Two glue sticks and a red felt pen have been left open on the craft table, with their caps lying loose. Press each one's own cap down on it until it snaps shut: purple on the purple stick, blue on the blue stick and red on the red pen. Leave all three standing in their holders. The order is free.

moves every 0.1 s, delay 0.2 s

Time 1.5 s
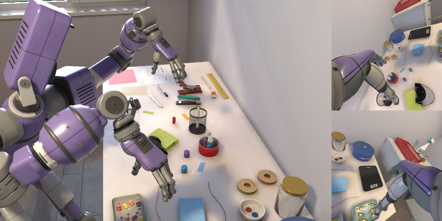C533 R492649402500600500581500442096t515488623i521606624m504606625r487607622e411628381 L501639531500600500419500559096t515512623i521394624m504394625r487393622e450646583

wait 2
Li501500500r500511501
Li502500500m501500500r500542494
Lm502500500r502564467
Li502500500r503553448
Lr503526454
Lr501503475
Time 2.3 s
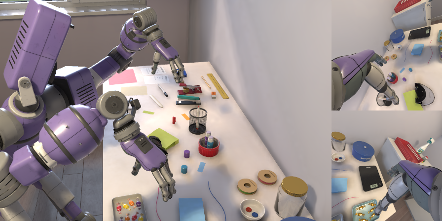C533 R492649402500600500581500442096t515488623i521606624m504606625r487607622e411628381 L501639531500600500419500559096t515512623i523395624m505394625r488435615e450646583

Lr500500491
R500500500 Li500502501r500499496
L502504499t500494501i500509501m500506500r500500498
L505510497t500489501i500514501m500512500
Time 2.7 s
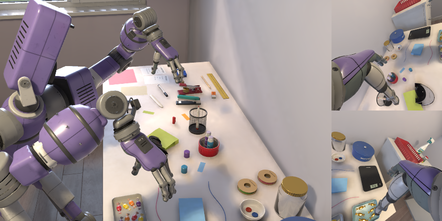C533 R492649402500600500581500442096t515488623i521606624m504606625r487607622e411628381 L501639531500600500419500559096t515512623i524395624m506394625r490460568e450646583

L510521494500501500500t500489501i500512500m500512500
L514531491t500488500i500510499m500512500
L517538490500501500500t500489500i500504500m500511500
L518541489500502500500t500494500i500505500m500505500
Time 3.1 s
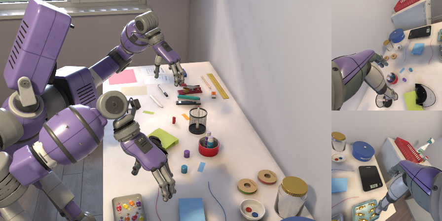C533 R492649402500600500581500442096t515488623i521606624m504606625r487607622e411628381 L503644530500600500419500559082t515503624i524408626m506404625r490460566e448647584

L518545489t500495500m500505500
L518546489500502499500t500492500i500506500r500500499
L517546489t500498500i500501500r499500500
L516547490499501500500t500493500i500504500m500504500r500500499
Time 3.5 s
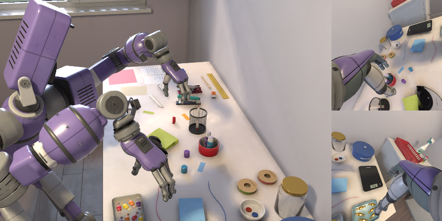C533 R492649402500600500581500442096t515488623i521606624m504606625r487607622e411628381 L511662525499600500420499561065t515493624i524414625m506413625r490460566e445648586

L515546491499502500500t500502500i500498500m501500500r500500501
Re500499500 L514547492t500502500e505506497
L512548493500501499500m500498500
L510549493500501499500
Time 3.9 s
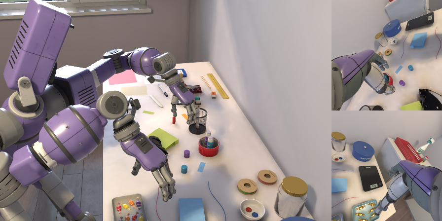C533 R492649402500600500581500442096t515488623i521606624m504606625r487607622e411628381 L518682521499600500422499563055t515487624i524418625m506417625r490460566e446649585

L507544495500502500500
L505539497e506504496
L503529498e504504497
L502519500500500499500
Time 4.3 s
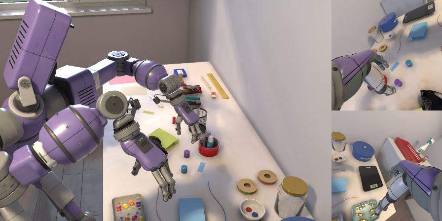C533 R492649402500600500581500442096t515488623i521606624m504606625r487607622e411628381 L522703518499600500424499565061t515491624i524415625m506415625r490460566e449651584

L501511500
L500505500
hold
hold
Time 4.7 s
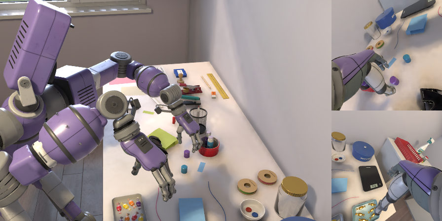C533 R492649402500600500581500442096t515488623i521606624m504606625r487607622e411628381 L523713518500600500424500565061t515491624i524415625m506415625r490460566e451652583

L500507500t500496500i500503500m500503500
L500514500t500494500i500505500m500505500
L500517500i500505500
L500517501t500496500i500505500m500505500
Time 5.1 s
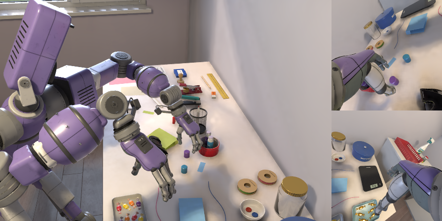C533 R492649402500600500581500442096t515488623i521606624m504606625r487607622e411628381 L523714518500600500424500565060t515490624i524415625m506415625r490460566e451652583

L500514501t500496500i500505500m500505500
L500509500i500505500m500505500
L500505499t500496500i500505500m500505500
Lt500496500i500505500m500505500
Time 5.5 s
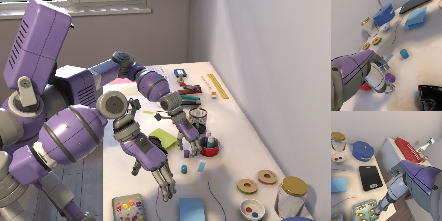C533 R492649402500600500581500442096t515488623i521606624m504606625r487607622e411628381 L523721518500600500424500565047t515484624i524422625m506422625r490460566e452652582

L500500500t500496500i500505500m500505500
Lt500496500i500505500m500505500
Lt500496500i500505500m500505500
Lt500496500i500505500m500505500
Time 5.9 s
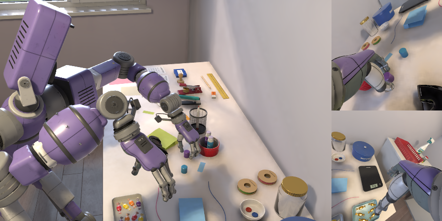C533 R492649402500600500581500442096t515488623i521606624m504606625r487607622e411628381 L523722518500600500424500565037t515480624i524428625m506428625r490460566e453652582

Lt500496500i500505500m500505500
Lt500496500i500505500m500505500
Lt500495500i500505500m500505500
Lt500495500i500505500m500505500
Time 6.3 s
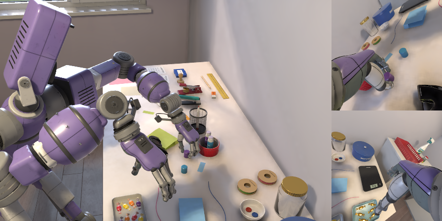C533 R492649402500600500581500442096t515488623i521606624m504606625r487607622e411628381 L523722518500600500424500565026t515475624i524434625m506434625r490460566e453652582

Lt499500500i500506500m500505500
Lt500496499i500502499m500502499r500500499
Lt501490497i499503498m500503498r500500497
Lt502483495i499504498m500504497
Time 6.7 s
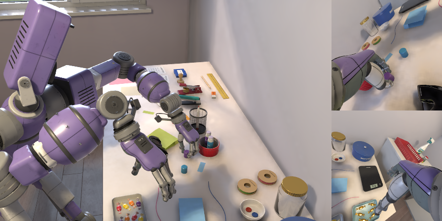C533 R492649402500600500581500442096t515488623i521606624m504606625r487607622e411628381 L523722518500600500424500565020t515473625i524439626m506439626r490460566e453652582

L500499500i499506498m500505497r500500497
L500494500500498500500i499508498m500507497r500500497
L501487501500495500500
L505479503500492500500t501487497r500500497
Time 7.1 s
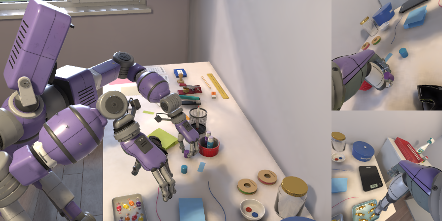C533 R492649402500600500581500442096t515488623i521606624m504606625r487607622e411628381 L523722518500600500424500565018t516471624i524438625m506439625r490460564e453652582

L509472505500488500500r500500497
L514467507500486500500
L518468510500485500500t501486496r500499497
L522469512500484500500
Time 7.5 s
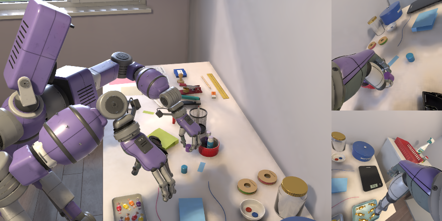C533 R492649402500600500581500442096t515488623i521606624m504606625r487607622e411628381 L525713519500600500417500555017t515471624i524439625m506439625r490460560e451652583

L524472513500484500500
L528475514500484500500m500506498r500499499
L528480515501485500500
L527488514501486500500
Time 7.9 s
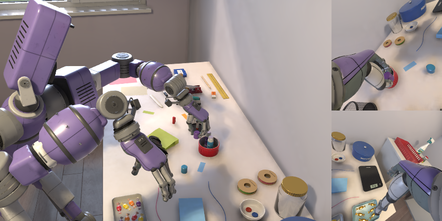C533 R492649402500600500581500442096t515488623i521606624m504606625r487607622e411628381 L534700524500600500406500534017t515471624i524439625m506439625r490459557e454652581

L523498512500489500500r500499499
L514506508500492499500
L505509503500496499500
L500507500
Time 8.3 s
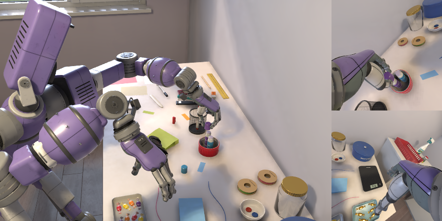C533 R492649402500600500581500442096t515488623i521606624m504606625r487607622e411628381 L546694530499600500401499514017t515471624i524439626m506439625r490458556e460649577

hold
hold
L500500501500499500500
hold
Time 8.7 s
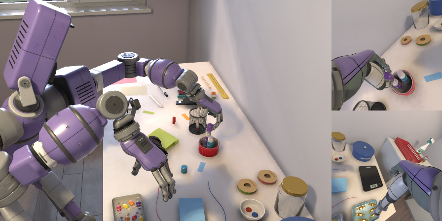C533 R492649402500600500581500442096t515488623i521606624m504606625r487607622e411628381 L547697530500600500401500511017t515471624i524439626m506439625r490457556e461649577

L500500500
hold
L499502500
L499504501
L498506501
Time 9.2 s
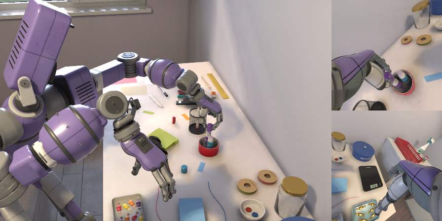C533 R492649402500600500581500442096t515488623i521606624m504606625r487607622e411628381 L547697531500600500400500510017t515471624i524439626m506439625r490457556e461649577

L498506501500500499500
L499505501t502486496i498508497
L500505500
L500506500
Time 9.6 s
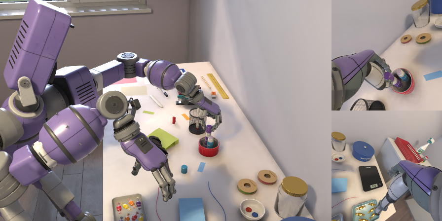C533 R492649402500600500581500442096t515488623i521606624m504606625r487607622e411628381 L546699531501600500400501510017t515471624i524439626m506439625r490457556e460650577

L500506500
L500505500
L500505500
L500505500
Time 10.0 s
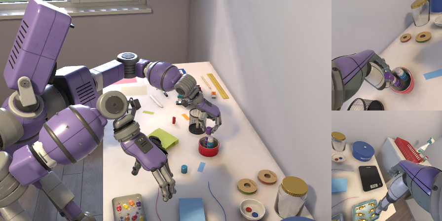C533 R492649402500600500581500442096t515488623i521606624m504606625r487607622e411628381 L546702531501600500400501510017t516471624i524439625m506439625r490457556e460650577

L500505500
L500504500
hold
hold
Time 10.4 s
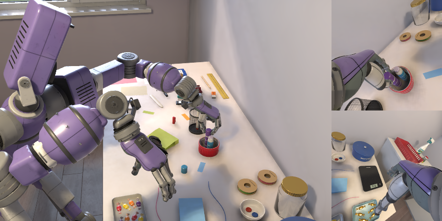C533 R492649402500600500581500442096t515488623i521606624m504606625r487607622e411628381 L546704531501600500400501510017t516471624i524439625m506439625r490457556e460650577

Lt501492498i499504499m500504499
L500502500t500499500i500501500m500501500
Lt500501500i500499500m500499500
Lt500501500i500498500m500498500
Lt500502500i500498500m500497500
L500500500t500502500i500497500m500497500
L500495500t500504500i500496500m500496500
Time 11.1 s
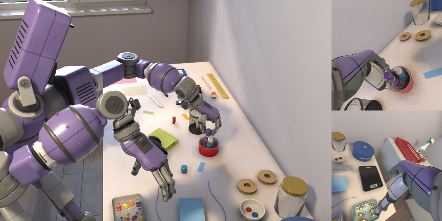C533 R492649402500600500581500442096t515488623i521606624m504606625r487607622e411628381 L546704531501600500400501510021t516473624i524437625m506437625r490457556e460650577

L501490500t500502500i500496500m500495500r500501503
L501485500r500502506
L502483500t500499500r500503507
L504487499r500502506
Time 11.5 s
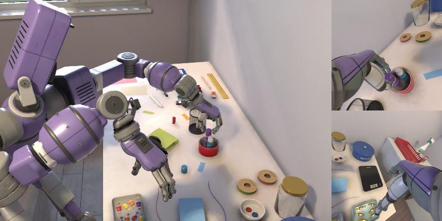C533 R492649402500600500581500442096t515488623i521606624m504606625r487607622e411628381 L546702531501600500401501510029t515476624i524433625m506432625r490458557e460650577

L508492499r500500504
L511496499r500500503
L511500499
L508504499
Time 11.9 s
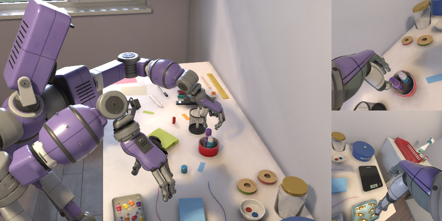C533 R492649402500600500581500442096t515488623i521606624m504606625r487607622e411628381 L549697531501600500400501510029t516475624i524432625m506431625r490460564e461649576

L504506499
L502506500
L500507501
L499507501
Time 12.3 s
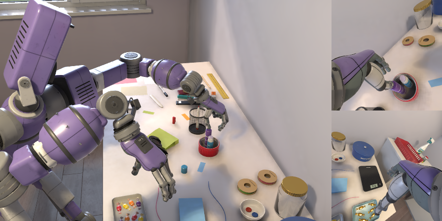C533 R492649402500600500581500442096t515488623i521606624m504606625r487607622e411628381 L552698530501600500401501510029t516475624i524432625m506431625r490460566e464649574

L499509502t499500500
L499511502
L499514503
L499516504t499502501
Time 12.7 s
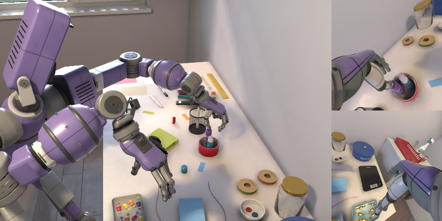C533 R492649402500600500581500442096t515488623i521606624m504606625r487607622e411628381 L552699530501600499401501510028t515474624i524432625m506431625r490460566e464649574

L498518504
L498520505
L499522505t499505502
L499522505t499507502
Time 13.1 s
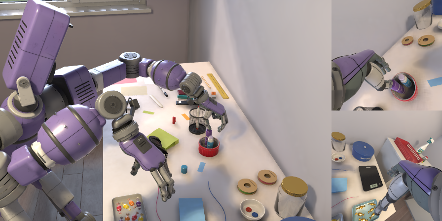C533 R492649402500600500581500442096t515488623i521606624m504606625r487607622e411628381 L551699530501600498401501510025t516471623i524432625m506431625r490460566e464649574

L499521505t498509503
L500518504t498510503
L501513503t498511503
L501508502t497511503
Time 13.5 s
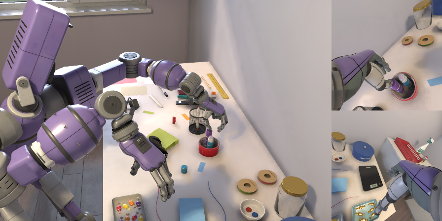C533 R492649402500600500581500442096t515488623i521606624m504606625r487607622e411628381 L551699530501600498401501510024t516470623i524432625m506431625r490460566e463649575

L501503501t498510502
L501498500t498508501
L501494500
L500494500t500499500
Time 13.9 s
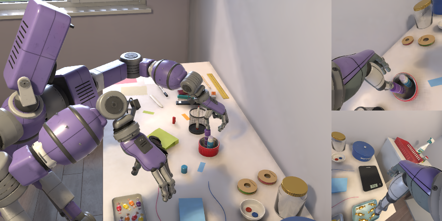C533 R492649402500600500581500442096t515488623i521606624m504606625r487607622e411628381 L552699530500600499400500510033t514480626i524432625m506431625r490460566e464649574

Lt501494499
L500499500t501493499
hold
hold
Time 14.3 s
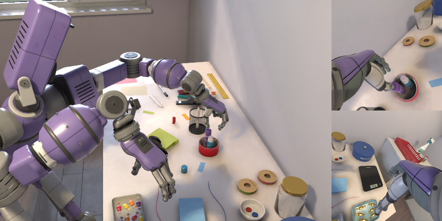C533 R492649402500600500581500442096t515488623i521606624m504606625r487607622e411628381 L552697530501600500400501510033t514479625i524432625m506431625r490460566e464649574

hold
hold
hold
L496496496t500503500i500496500m500497500
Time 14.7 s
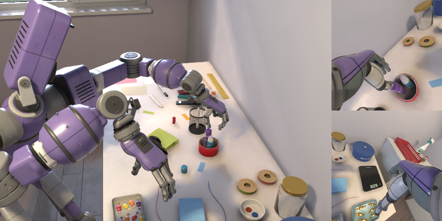C533 R492649402500600500581500442096t515488623i521606624m504606625r487607622e411628381 L552697530501600500400501510029t515476625i524432625m506431625r490460566e464649574

L491492491500499500500t500508500i500491500m500491500
L483493481500497500500t500514500i500486500m500486500
L476498472500496501500t500513500i499487500m500487500
L471503467500496501500
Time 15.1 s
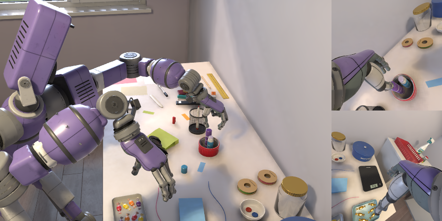C533 R492649402500600500581500442096t515488623i521606624m504606625r487607622e411628381 L549695528501600499400501508039t515480625i524426626m506426626r490460566e463649575

L468507464500496500500i500496500
L468510464500496500500
L468514464500496501500
L468518465500496501500
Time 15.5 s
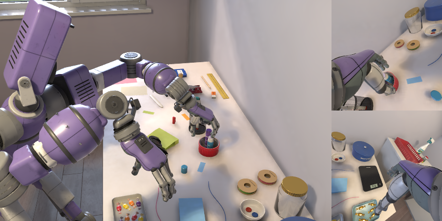C533 R492649402500600500581500442096t515488623i521606624m504606625r487607622e411628381 L536696513501600500400501502061t515491625i524415626m507415626r490460566e464648574

L471522468500496501500e515498485
Re500502499 L476525474500496501500e516501484
L483524481500496501500
L490520489
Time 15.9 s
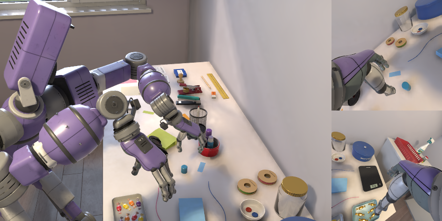C533 R492649402500600500581500442096t515488623i521606624m504606625r487607622e411628381 L523705499500600500400501496061t515491625i524415626m507415626r490460566e469647569

L496515495499499500500
L499508499
hold
hold
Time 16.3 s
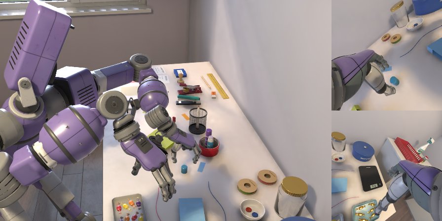C533 R492649402500600500581500442096t515488623i521606624m504606625r487607622e411628381 L519712494500600500400500493061t515491625i524415626m507415626r490460566e474647565

L500500500
L500501500t500498500i500502500m500503500
L500507500t500496500i500504500m500505500
L500513500i500504500m500505500
L501517500t500497500i500505500m500505500
